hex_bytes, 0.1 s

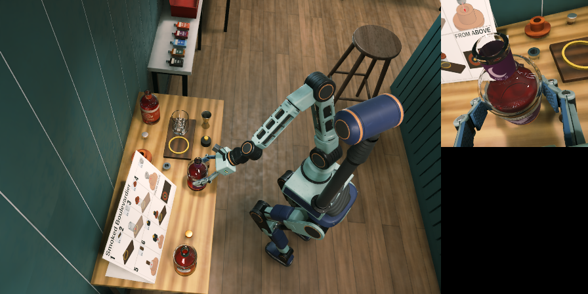R 5 1389 761, -74 67 -2, -3 0 100, 87. Base. Camera 2330, 6 84 54, 100 -7 0

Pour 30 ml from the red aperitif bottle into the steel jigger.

8508107BF7D97F67D26FF800800800
